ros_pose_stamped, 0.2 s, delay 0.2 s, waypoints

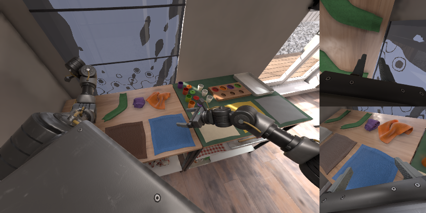R 510 148 859, 0 79 -62, 100 0 0, 110. L 366 798 867, 15 24 -96, 64 72 28, 33. Base. Head 34 49. Camera 115 44 1389, 54 37 -75, 56 -83 0
right_pose: {position: {x: 0.5097, y: 0.1476, z: 0.8589}, orientation: {x: -0.636, y: -0.635, z: -0.310, w: 0.310}}
right_gripper: {position: 0.1100}
left_pose: {position: {x: 0.3658, y: 0.7976, z: 0.8666}, orientation: {x: 0.351, y: 0.926, z: 0.139, w: 0.029}}
left_gripper: {position: 0.0333}
base: {forward: 0.0000, left: 0.0000, turn_left: 0.000}
head: {pan: 0.599, tilt: 0.851}

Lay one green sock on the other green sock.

right_pose: {position: {x: 0.5097, y: 0.1475, z: 0.8589}, orientation: {x: -0.636, y: -0.635, z: -0.310, w: 0.310}}
left_pose: {position: {x: 0.3260, y: 0.8610, z: 0.8676}, orientation: {x: 0.359, y: 0.926, z: 0.113, w: 0.009}}
base: {forward: 0.0000, left: 0.0000, turn_left: 0.001}
head: {pan: 0.580, tilt: 0.848}
